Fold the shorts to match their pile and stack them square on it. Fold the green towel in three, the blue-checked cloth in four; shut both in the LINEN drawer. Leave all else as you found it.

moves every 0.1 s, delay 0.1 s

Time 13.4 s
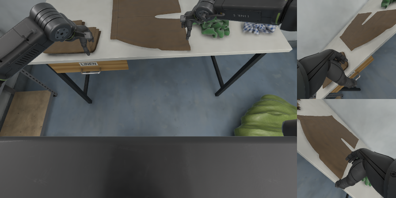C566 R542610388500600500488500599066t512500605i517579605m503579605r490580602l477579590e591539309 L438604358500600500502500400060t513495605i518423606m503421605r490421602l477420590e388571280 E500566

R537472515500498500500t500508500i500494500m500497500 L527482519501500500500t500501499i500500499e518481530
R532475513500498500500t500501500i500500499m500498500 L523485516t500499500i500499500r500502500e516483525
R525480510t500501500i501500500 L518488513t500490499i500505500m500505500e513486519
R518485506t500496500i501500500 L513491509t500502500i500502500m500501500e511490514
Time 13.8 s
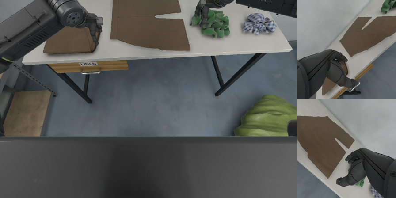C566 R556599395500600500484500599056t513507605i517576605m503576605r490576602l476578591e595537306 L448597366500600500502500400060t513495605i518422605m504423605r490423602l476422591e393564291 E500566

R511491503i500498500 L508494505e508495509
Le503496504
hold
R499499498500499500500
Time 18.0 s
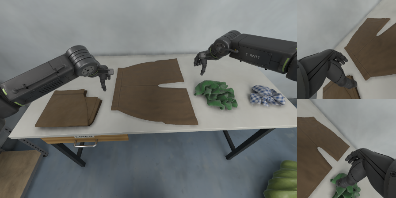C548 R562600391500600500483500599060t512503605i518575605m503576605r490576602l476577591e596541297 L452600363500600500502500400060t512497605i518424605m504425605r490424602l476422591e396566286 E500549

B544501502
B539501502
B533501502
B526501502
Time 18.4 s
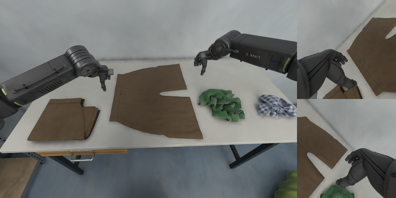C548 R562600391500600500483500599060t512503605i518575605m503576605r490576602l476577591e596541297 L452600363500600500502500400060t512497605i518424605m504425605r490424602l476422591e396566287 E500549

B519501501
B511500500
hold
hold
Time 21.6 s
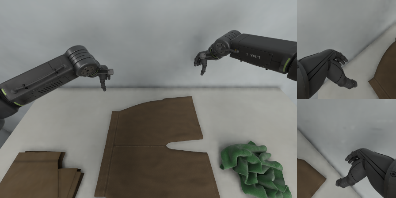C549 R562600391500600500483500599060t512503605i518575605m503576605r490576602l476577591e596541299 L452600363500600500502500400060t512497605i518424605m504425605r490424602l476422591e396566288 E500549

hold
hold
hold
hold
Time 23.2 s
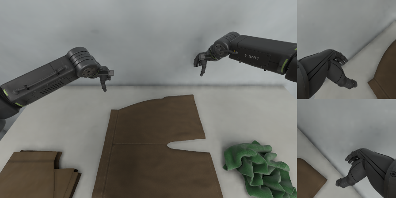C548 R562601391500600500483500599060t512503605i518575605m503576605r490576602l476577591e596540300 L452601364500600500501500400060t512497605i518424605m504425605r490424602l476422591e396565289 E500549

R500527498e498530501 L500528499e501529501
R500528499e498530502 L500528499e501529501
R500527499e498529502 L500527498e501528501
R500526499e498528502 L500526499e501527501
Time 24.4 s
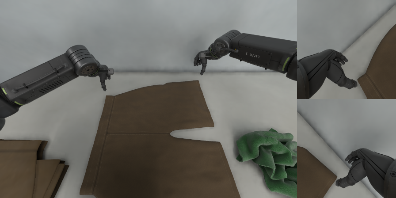C548 R562599391500600500483500599060t512503605i518575605m503576605r490576602l476577591e596541300 L452599364500600500502500400060t512497605i518424605m504425605r490424602l476422591e396566289 E500549

hold
L500500499
hold
Rm500499500r500499500l500499500 Li500501500m500501500r500501500l500501500
R499503497t500502500i500498500 L500503496t500498500i500502500e499498500
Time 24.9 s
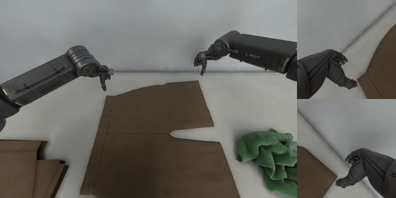C548 R562600391500600500483500599060t512503605i518575605m503576605r490576602l476577591e596541300 L452600364500600500502500400060t512497605i518424605m504425605r490424602l477422591e396566289 E500549

R499508495500501500500t500499500i500499500l500498501 L501508492t500501500i500501500l500502501e496495498
R498515493500502500500t500501500i500498500m500499500r500498500 L502515487t500499500i500501500r500502500e494494496
R498522491500503500500t501511500i500494500m500496500r500496500l500498501 L502522483t501488500i500506500m500504500r500503500l500502501e493496494
R497527490500503500500t500502500i500498500m500497500r500497500 L502527483t500498500i500503500m500503500l500502500e496502495
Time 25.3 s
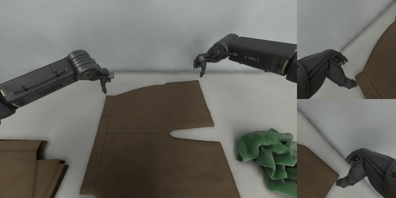C548 R561603390500600500484500599057t513504605i518573605m504575605r490575602l476575592e596542300 L452603361500600501502501400058t513496605i518426605m504425605r490426602l476424592e395564289 E500549

R498530491500503500500t500504500i500496500 L501530485t500493500i500505500m500503500e497507495
R498529493t500498499i500501500 L501530490t500503500i500499500m500501500e500510497
R499527495 L501527494
R500521497t500498500i500502500 L500522496
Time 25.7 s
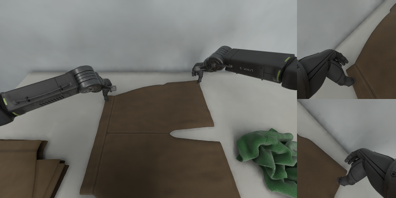C548 R561613388500600500487500599050t513508605i518570605m504572605r490572602l476574592e597545300 L453613357500600500502500400049t513491605i518430605m504429605r490427602l477426592e393566286 E500549

R500517498 L500517497
R500510498 L500511498
R500505498
Li500501500r500503500l500503500
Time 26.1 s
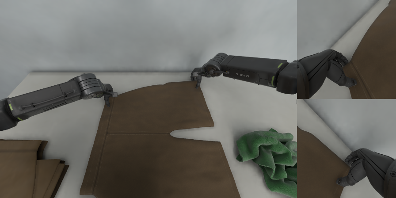C548 R561619387500600500487500599053t513507605i518571605m504572605r490572602l476574592e596548301 L453619356500600500502500400051t513493605i518429605m504429605r490427602l476426591e393569286 E500549

Lt500495500i500504500m500502500r500507500l500506500
Lt500490499i500506500m500503500
Lm500503500r500505500l500504500
Lt500494500i500504500m500504500r500504500l500504500
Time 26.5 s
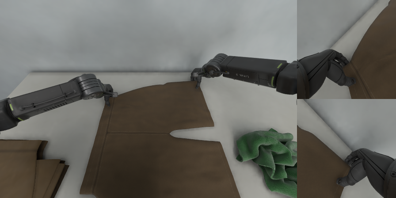C548 R561619387500600500487500599052t513507605i518571605m504572605r490572602l476574592e596548301 L453619356500600500501500400046t513490605i518432605m504430605r490433602l477432592e393569286 E500549

Lt500497500i500504500m500505500r500506500l500506500
Lt500499500l500505500
R500500499 L500500499i500503500m500503500r500505500l500505500
R500501499 L500501499m500502500r500504500
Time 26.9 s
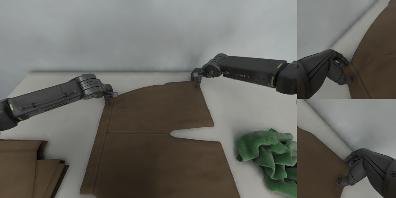C548 R561619387500600500487500599052t513507605i518571605m504572605r490572602l476574592e596548301 L453619356500600500501500400036t513485605i518436605m504436605r490440602l476438592e393569286 E500549

R500502499 L500502499m500502500l500503500
R500502499 L500503499i500502500
Lr500502500
Lm500501500
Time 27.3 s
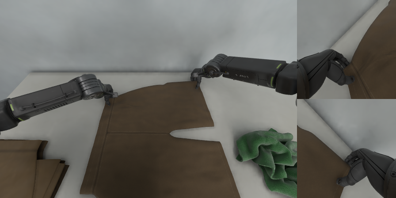C548 R561620387500600500487500599052t513507605i518571605m504572605r490572602l476574592e596548301 L453620356500600500501500400034t513485604i518438606m504438605r490443602l476441592e393569286 E500549

Ll501501500
L499503500500499500500m500501500
Li500501500
Rt499501499
Ri500499500m500499500r500499500 L500502499500500500500
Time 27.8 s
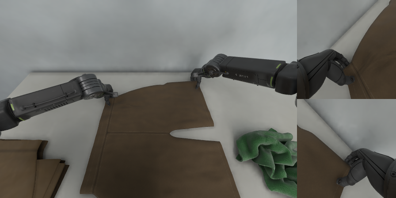C548 R561620387500600500487500599052t513507605i518571605m504572605r490572602l476574592e596549302 L453620357500600500502500400034t513485604i518439606m504439605r490444602l477442592e393569286 E500549

R500501499t500503500i500498500r500495500l500495500 Li500499500m500499500r500499500l500498500
Rt501516499i500491499m500495499r500493500l500493500 Lt500502500i500496500m500496500r500493500l500494501
Rt502527496i500486499m500492499l500494499 Lt500505500i500493500m500493500r500489500l500488500
R500501499i500488499m500492499r500495500l500496499 Lt500506500i500494500m500493500r500489500
Rt500512498m500493500r500493500l500494500 Lt500506501r500493500l500493499
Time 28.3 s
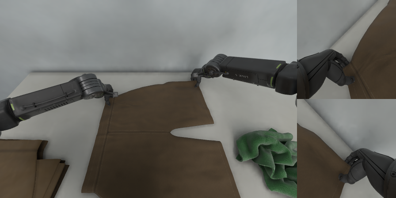C548 R561620387500600500487500599027t514523603i518561605m504566604r490566602l477567592e596549302 L453620357500600500502500400040t512486604i518434606m504434605r490436602l477434592e394569286 E500549

Rt499501500i500496500m500495500r500491500l500492500 Lt500506501
Rt499496501i500498500m500496500r500492500l500492500
Rt499496501 Lt500502500i500501500m500501500r500501500l500501500
Rt499495502i500501501m500500501r500499500l500499500 Lt500496500r500506500l500506500
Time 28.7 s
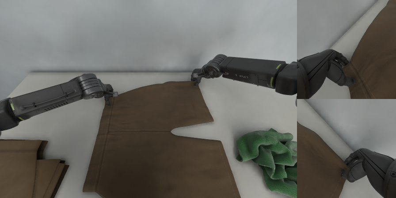C548 R561620387500600500487500599017t514528602i518556604m504559604r490556602l476558592e596549301 L453620357500600500502500400046t512490605i518431606m504431605r490431602l477429591e394569286 E500549

Rt499491502i500506501m500504501r500506500l500506501 Lt501500500r500502500l500503500
R500500498t499486502i500510501m500507501r500511500l500511500 L499502498t501496500i500502500m500501500r500503500l500503500
Rt499486501i500509500m500507500r500510500l501510500 Lt501490499i500505500m500503500r500503500l500502500
Rt499488501 Lt501485498i500508499m500504499l500503500
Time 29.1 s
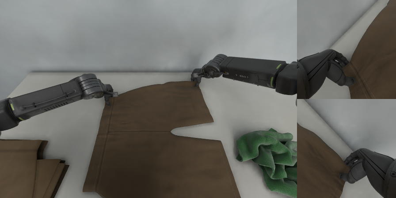C548 R561620387500600500487500599032t513519604i518563606m504564605r490563602l476565592e596548301 L453620356500600500502500400043t513488605i518433606m504432605r490435602l477434591e394569286 E500549

Rt499490501 Lt501488498m500504499r500504500l500503500
Lt500493499m500504500r500505500l500504500
Rt499498500i500499500m500499500r500499500 Lt500498500i500502500r500505500l500505500
Rt500506500i500498500r500495500l500495500 Lt500499500i500501500r500502500l500502500
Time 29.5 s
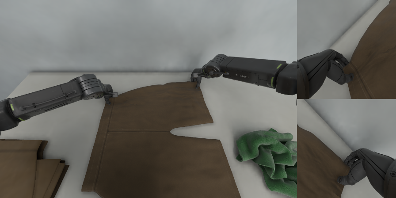C548 R561620387500600500487500599044t512510605i518567605m504567605r490567602l477569592e596548301 L453620356500600500502500400027t513478603i518439605m504437605r490440602l477438591e393569286 E500549

Rt500501500i500499500r500498500l500497500 Lt499503501i500499500m500499500r500497500l500498500
Rt500505500i500498500m500499500r500498500l500497500 Lt499507501i500496500m500498500r500494500l500494500
Rt501515498i500492499m500496499r500496500l500496500 Lm500498500r500494500l500494500
Rt500501500i500499500m499500500r500501500l500501500 L500502499t499508501i500497500
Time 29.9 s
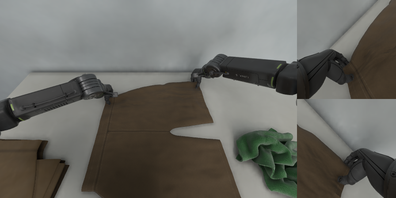C548 R561620387500600500487500599040t513513605i518564605m504566605r490564602l477565592e596548301 L453620356500600500502500400031t513481604i518437605m504436605r490437602l477436591e393569286 E500549

Rt501509499i500496500m500497500r500496500l500496500 Lt500504501i500501500m500501500r500501500l500501500
R500501499t501515496i500492498m500494499r500495500l500495500 Lt500498500m500501500r500506500l500506500
Rt501516496i500490498 L500502498t501492499i500504500m500502500
Rt501509498i500494499m500495499r500495500l500496500 Lt501486497i500506499m500503499
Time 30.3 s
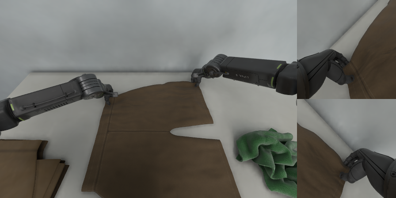C548 R561620387500600500487500599019t513527602i518556604m503560604r490559602l477560592e596548301 L453620356500600500502500400033t513482604i518437605m504437605r490439602l477437591e393569286 E500549

R500500499t500500501i500499501m500498501r500496500l500496500
Rt499497502r500496500l500496500 Lt500492499m500503500r500502500l500502500
Rt499496502i500501501r500499500l500499500 Lt500492498i499505499m500503500
Rt499493502i500503501m500501501r500503500l500503500 Lt500495499r500503500l500502500
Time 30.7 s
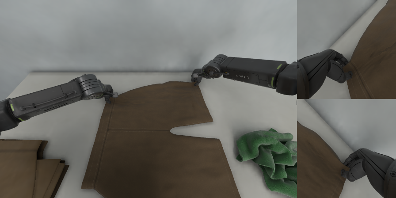C548 R561620387500600500487500599013t514530602i518554604m503557605r490554602l477555592e596548301 L453620356500600500502500400018t514472602i518441604m504440604r490442602l477440591e393569286 E500549

Rt499490502i500505501m500502501r500506500l500506500 Lt500498500i500502500l500502500
R500501498i500505500m500502500r500506500l500506500 Lt500502501i500500501r500502500l500502500
Rt499491501i500505500 Lt499504502i500499501r500502500l500502500
Rt499492501 Lm500500501l500502500
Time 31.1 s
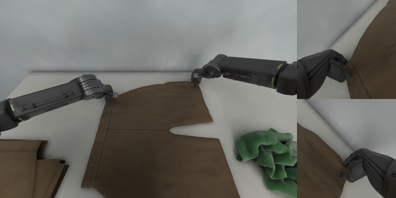C548 R561620387500600500487500599023t513523604i518558605m503559605r490560602l477561592e596548301 L453620356500600500502500400015t514470602i517443605m504442604r490444602l477443591e393569286 E500549

Rt499492501i500501500 Lt499504501r500502500
Rt500497501m500499500r500498500 Lt499504501
Rt500502500r500495500l500495500 Lt499504501m500501500
Rt501513497i500494499m500497499r500495500 Lt499506501r500498500l500498500
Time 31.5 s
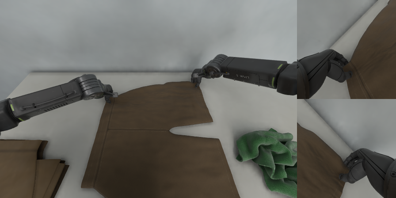C548 R561620387500600500487500599028t512519605i518560605m503559605r490559602l477562592e596548301 L453620356500600500502500400017t513471603i517442605m504442605r490446602l477444592e393569286 E500549

Rt502522493i500489497m500495498l500495500 Lt499507501r500496500l500497500
Rt503525491i500487497m500493498r500498500 Lt499504501m500501500r500498500l500499500
Rt503525488i499486496m500492498r500498500l500498500 Lt500502501r500502500l500502500
R500500498t502517492m500493498r500497500l500497499 L500501498t501492498i500505499m500503499l500503500
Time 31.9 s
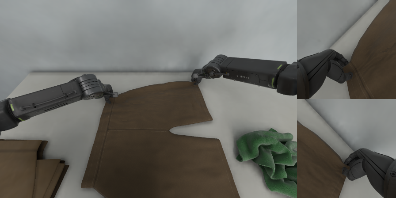C548 R561620386500600500487500599001t514539599i518551603m503553603r490555602l477556592e596548301 L453620356500600500502500400019t513474603i517442605m504443605r490444602l477442592e393569286 E500549

R500500498t501510496i499491498m500495499r500496500l500496499 Lt502482494i500510497m500505498r500503500
Rt500504499i500494499m500497500r500496500l500496500 Lt502479492i500512497m500506498l500502500
Rt500500501i500495499r500497500l500497500 Lt501486495i500508498r500502500
Rt500498502i500497500m501498500r500497500l500497500 Lt500492497r500502500l500502500
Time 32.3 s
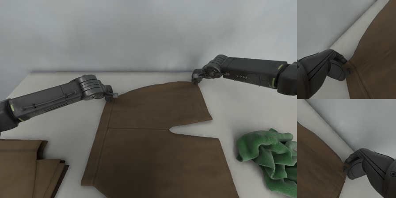C548 R561620386500600500487500599000t514540600i517551604m503552604r490550602l477552592e597548301 L453620356500600500502500400003t514463601i518447604m504447604r490447602l477446592e393569286 E500549

Rt499497502r500499500l500499500 Lt501489495i500509497m500504499r500502500l500502500
Rt498490504i500502501m500501501r500502500l500502500 Lt501488495i499510497m500505499r500502500l500503500
R500501498t499492503r500501500l500501500 L499500499t503478487i499516494m500508497
Rt500501500i500497499m500499500r500498500l500498500 Lr500502500
Rt501510497i500493498m500497499 Lt503479488
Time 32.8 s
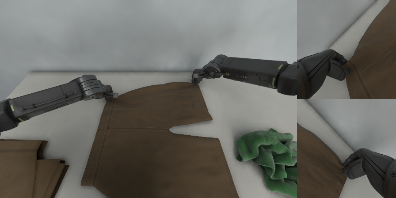C548 R561620386500600500487500599006t513533603i517553605m503552605r490550602l476552592e597548301 L453620356500600500502500400002t514463601i517448604m504449604r490450603l476449592e393569286 E500549

Rt500509497 L500500499t502480490i500515495m500507498l500501500
Rt501511495i500492497m500496498r500498500 Lt503475485i500519493m500509497r500501500
R500501498t502518491i500488496m500494498l501499500 Lt504472481i499521491m501510496r500501500l500501500
Rt503524486i499484494m500492497 L500500499t504471480i498522490m501511495r500502500l501502500
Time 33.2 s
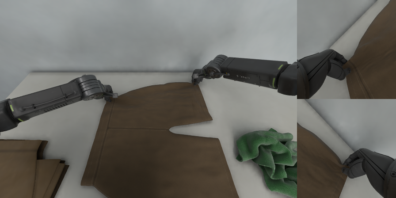C548 R561620386500600500487500599000t514537602i517550604m503550604r490547602l476549592e597548301 L453620356500600500502500400001t515462601i519447605m503449604r490451603l476450592e393569286 E500549

Rt504530480i499480491m501491496
R500501498t504530479i499479490m501490496r500499500l500498500 Li493521491
Ri500478490 Li496523490m500511496r500501500l500501500
Rt505530478m501489495r500498500
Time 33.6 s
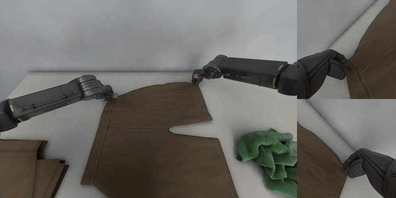C548 R561620386500600500487500599000t514540602i517550605m503548604r490546603l477548592e597548301 L453620356500600500502500400000t515460601i520447605m504450604r490453603l477452592e393569286 E500549

Rl500499500 Lt504472481
Rt505530479i499477489 Li500525489r500501500l500501500
hold
Li500526489m502510495
hold
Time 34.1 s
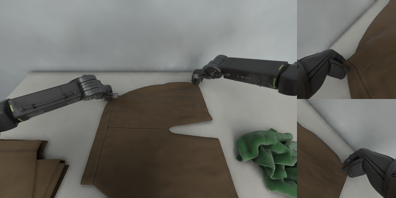C548 R561620386500600500487500599000t514541601i518550605m504549605r490544603l477546592e597548301 L453620356500600500502500400000t515458600i516446606m502451604r490454603l477453592e393569286 E500549

Lr500501500
Rm500488494l500499500 Lm500511495
hold
R500499499 L500499499l500501500
R500492498 L500496498
R500483496500501500500 L501491498t502473481
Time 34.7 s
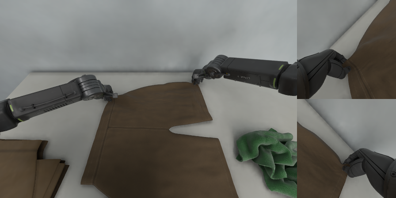C548 R561620386500600500487500599000t514541601i518551605m504549605r490544602l477545592e597548301 L453620356500600500502500400000t517459600i519446606m503452605r490455603l477453592e393569286 E500549

R501472494 L501484497
R501463491r500499500 L501480495i497527488
R501459489501501500500 L500478494
R500458487501502500500 L500477494t502472481m501510495
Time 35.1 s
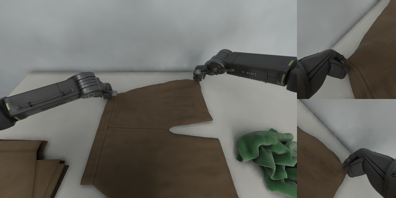C548 R561614384500600500488500599000t515541601i518551605m504548605r490544603l477545592e600544298 L453616355500600500502500400000t517458600i519446606m503452605r490455603l477454592e392568285 E500549

R500459485502502500500 L500478493500501500500e497488500
R500460483502502500500 L500479491t502472480r500501500e496484500
R500461480503501500500 L500479490m500511495l500501500e496481500
R500463478503501500500 L500479489m500511494e495479499
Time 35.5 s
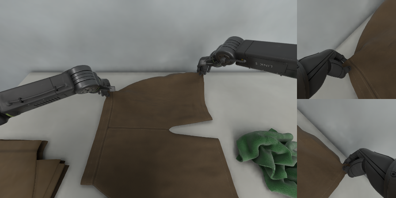C548 R561598379500600502491497600000t515541601i518551605m504548605r490543602l477545592e605537293 L453608352500600500501500400000t517458601i520445606m504452605r490456603l477454592e391564285 E500549

R500464475503501500500 L500480488e496478499
R500465473503502500500 L499481487i497528488e496478498
R500467471504502500500 L500482485e494478496
R499468470504501500500 L499483484i497529487e495478496
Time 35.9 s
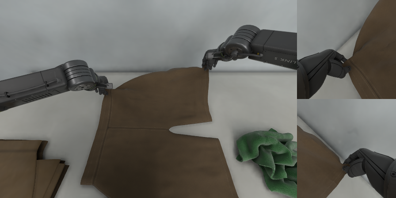C548 R562585372500600507492493599000t515541601i518551605m504548605r490543602l477545592e610533286 L454601349500600500501500400000t517458601i519445606m503454604r490456603l477455592e389556284 E500549

R499470468504501500500 L499483483r500501500e495481494
R499472466503501501500 L499484483e496481494
R499475465503502501500 L499485482e495482493
R499477463503501500500 L500486481e496480493
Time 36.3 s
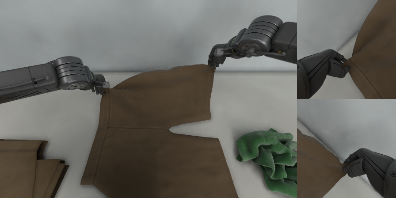C548 R561575361499599512494488599000t515541601i518551605m504548605r490543602l477545592e616530277 L453596343500600500501500400000t518457600i519445607m503455604r490457603l477455592e387549282 E500549

R499478462503501500500 L500487480t501472480e495483492
R499481462502501500500 L499489480e496484492
R499484465501501500500 L499491481e496486492
R498488469501501500500 L499493483e497488493
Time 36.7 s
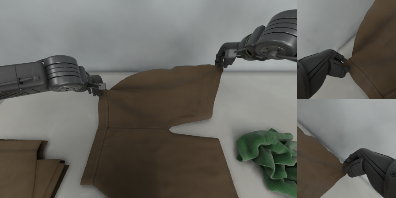C548 R561567349499599516496484599000t515541601i518551605m504548605r490543602l477545592e621531269 L453591337500600500501500400000t518457601i519445607m503455604r490457602l477455592e385543279 E500549

R499491476501501500500 L499495487e497491494
R499494482 L499496491e500493497
hold
L500499497
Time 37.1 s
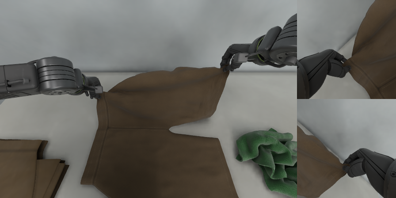C548 R561563340499598518497482598000t515542601i518551605m504548605r490543602l477545592e623532264 L453589332500600500501500400000t518457601i519444607m503455604r490457602l477455592e384539277 E500549

L500499499500501500500
R500499499 L500499499
hold
hold
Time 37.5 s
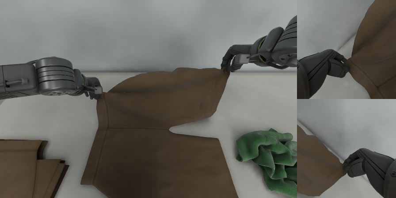C548 R561563339499598517497483598000t515542601i518551605m504548605r490543602l477545592e624532263 L453589332500600500501500400000t518457601i519444607m503455604r490457602l477455592e384539277 E500549

hold
hold
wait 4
R500499500 L499499500 B499500500
R500499501 L499499501 B498500500
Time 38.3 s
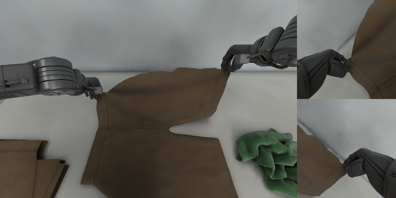C548 R561563339499598517497483598000t515542601i518551605m504548605r490543602l477545592e624532263 L453589332500600500500500400000t518457601i519444607m503455604r490457602l477455592e384539277 E500549

R500499502 L500499502 B497500500
R499499503 L500499503 B496500500
R499499505 L500499505 B495500500
R499499506 L500499506 B494500500
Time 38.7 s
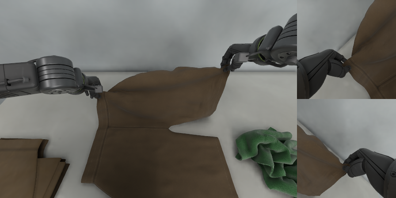C548 R561563340499599517497483598000t515542601i518551605m504548605r490543602l477545592e623532264 L453589333500600500500500400000t518457601i519444607m503455604r490457602l477455592e384539277 E500549

R500499507 L500499507 B493500500
R500499507 L499500508 B493500500
R500499508 L499500508 B492500500
R500500510 L499500510 B491500500
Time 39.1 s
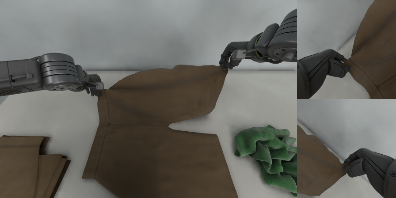C548 R561563343499599517497483598000t515542601i518551605m504548605r490543602l477545592e622531266 L453589336500600500500500400000t518457601i519444607m503455604r490457602l477455592e385539279 E500549

R500499511 L500499511 B490500500
R500499511 L500499511 B489500500
R500499512 L500499513 B488500500
R500499513 L500499513 B488500500
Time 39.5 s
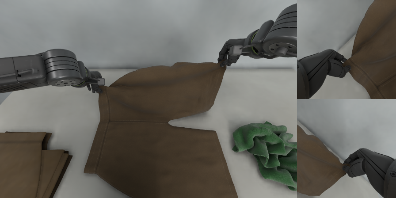C548 R561563347499599517497483598000t515542601i518551605m504548605r490543602l477545592e621530268 L453589340500600500500500400000t518457601i519444607m503455604r490457602l477455592e386539280 E500549

R500499514 L500499514 B488500500
R500499516e493494510 L500499516 B487500500
R500499516e492493510 L499499517 B486500500
R500499516 L500499516 B485500500
